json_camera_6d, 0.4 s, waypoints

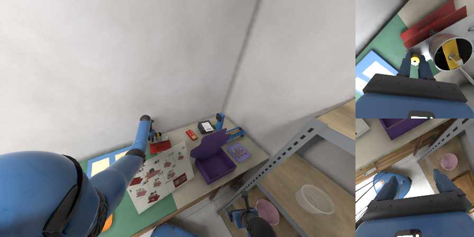R 294 453 581, 13 41 90, 98 -18 -6, 94. L -225 176 981, 0 74 68, 92 27 -30, 23. Base. Camera 1765, 0 -74 -67
{"right": {"position": [0.294, 0.453, 0.581], "rotation": [-0.142, -0.892, 0.429, 0.981, -0.184, -0.058], "gripper": 0.094}, "left": {"position": [-0.225, 0.176, 0.981], "rotation": [0.402, -0.620, 0.674, 0.916, 0.271, -0.297], "gripper": 0.023}, "base": [0.000, 0.000, 0.000]}

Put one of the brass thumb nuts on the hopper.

{"right": {"position": [0.294, 0.452, 0.581], "rotation": [-0.142, -0.892, 0.430, 0.981, -0.184, -0.058], "gripper": 0.094}, "left": {"position": [-0.226, 0.178, 0.982], "rotation": [0.958, -0.197, 0.209, 0.287, 0.646, -0.707], "gripper": 0.001}, "base": [0.000, 0.000, 0.000]}
